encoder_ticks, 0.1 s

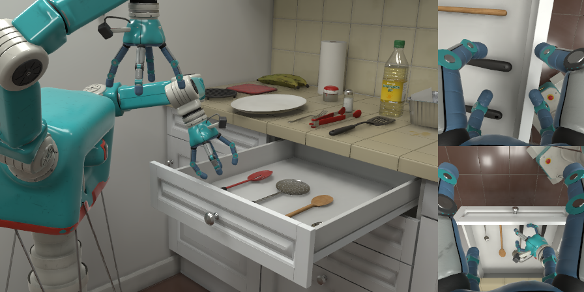R joints 169 78 -118 89 140 -116 -49, 340 -318 1166, 0 0 -100, 0 100 0, 126, tips 0 -73 123, 72 0 123, 0 72 123, -72 0 123. L joints 109 17 -65 86 -108 92 5, 483 -100 912, 45 -13 -88, 4 -99 17, 70, tips 0 41 123, 41 0 123, 0 -42 123, -42 0 123. Torso joints 254. Camera 523 -1318 1347, -3 95 -30, 100 4 2
3966,2935,707,3059,3636,733,1493,126,0,-73,123,72,0,123,0,72,123,-72,0,123,3291,2238,1313,3022,822,3089,2107,70,0,41,123,41,0,123,0,-42,123,-42,0,123,254

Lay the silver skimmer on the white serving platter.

3966,2935,707,3059,3636,732,1492,126,0,-73,123,72,0,123,0,72,123,-72,0,123,3280,2263,1333,2913,913,3114,1949,70,0,41,123,41,0,123,0,-42,123,-42,0,124,254
